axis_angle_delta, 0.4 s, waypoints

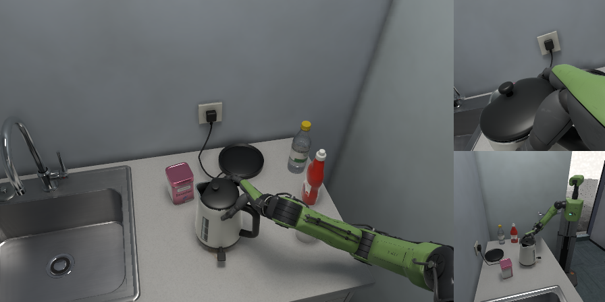R 616 -392 199, 79 17 -59, 27 -96 9, 96, tips 13 -13 121, 20 117 116, 3 116 119, -13 112 118. Camera 460 295 1122, 15 -69 -71, -97 -25 3

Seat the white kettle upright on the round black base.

position: -0.3 0.3 0.4; rotation: -0.36 -0.78 0.51 0.1; thumb: 0.7 3.8 0.3; index: 0.0 -1.5 0.5; middle: 0.1 -1.4 0.3; ring: 0.0 -0.2 0.0
